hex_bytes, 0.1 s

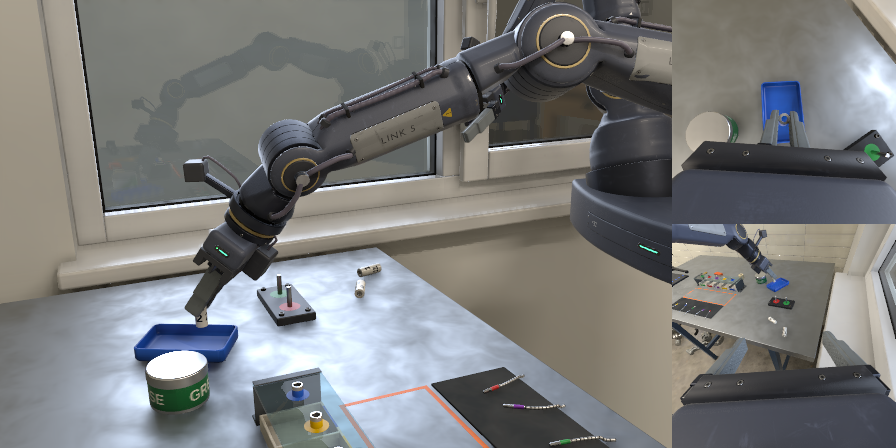R 178 158 1131, -66 46 -59, -67 -1 74, 110. L -179 305 745, -57 81 15, 26 0 97, 14. Camera 372, -1 27 96, 100 4 0

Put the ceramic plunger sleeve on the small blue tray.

8008008008008008000007FC80B801800800800FFF
